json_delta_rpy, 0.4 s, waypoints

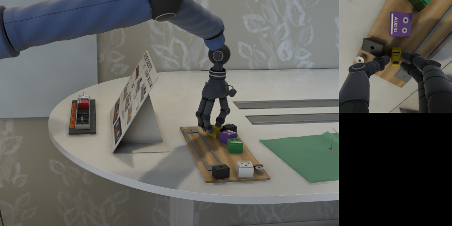R 916 -191 1095, -5 -1 -100, -96 -27 5, 28, tips 0 -26 177, 15 25 178, -15 24 178. Base. Camera 26 -1664 1728, 41 85 -32, 90 -43 2

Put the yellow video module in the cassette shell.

{"arm": {"position": {"x": 0.2, "y": -1.8, "z": -0.2}, "grip": 0.03, "thumb": {"thumb_x": 0.0, "thumb_y": 4.4, "thumb_z": 0.1}, "index": {"index_x": 0.0, "index_y": -8.5, "index_z": 0.0}, "middle": {"middle_x": 0.0, "middle_y": -6.0, "middle_z": 0.2}}}
